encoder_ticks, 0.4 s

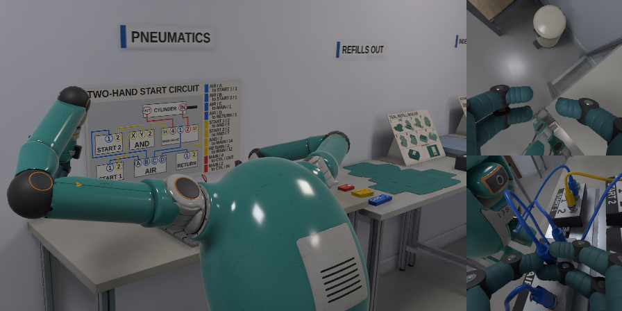R joints 88 91 -74 102 160 -81 10, 378 -216 938, -45 77 -44, 88 31 -36, 0, tips 0 -9 130, 12 13 132, -12 -1 128. L joints 152 117 -86 125 -74 116 -5, 343 422 1101, 19 20 -96, 73 -69 0, 22, tips 0 20 129, 12 -19 131, -12 -19 131. Torso joints 393. Base. Camera -844 848 1489, 74 -63 -24, -64 -77 2
3053,3088,1203,3211,3865,1123,2158,0,0,-9,130,12,13,132,-12,-1,128,3778,3376,1065,3468,1211,3362,1991,22,0,20,129,12,-19,131,-12,-19,131,393,0,0,2048

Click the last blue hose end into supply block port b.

3038,3079,1200,3207,3857,1131,2145,0,0,-1,125,12,-2,123,-12,-3,127,3777,3374,1065,3467,1211,3362,1991,22,0,20,130,12,-19,131,-12,-19,131,393,0,0,2048
